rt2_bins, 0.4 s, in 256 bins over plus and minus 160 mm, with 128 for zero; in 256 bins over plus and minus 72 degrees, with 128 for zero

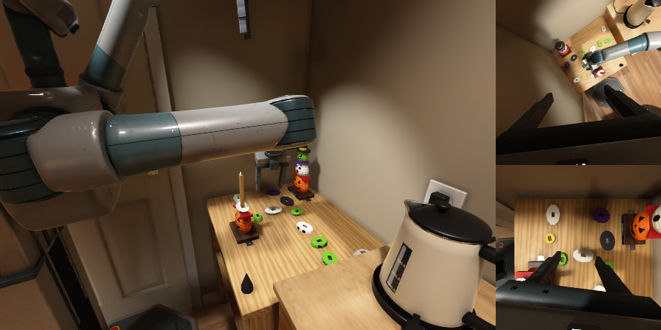R 653 78 134, 5 25 -97, 97 -23 -1, 86. L 613 181 713, 6 -3 -100, -48 -88 0, 128. Base. Camera 253 -659 577, 36 85 -38, 92 -40 -3

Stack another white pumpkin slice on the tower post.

0 136 125 82 130 127 128 84 128 128 128 128 128 128 0 128 128 128
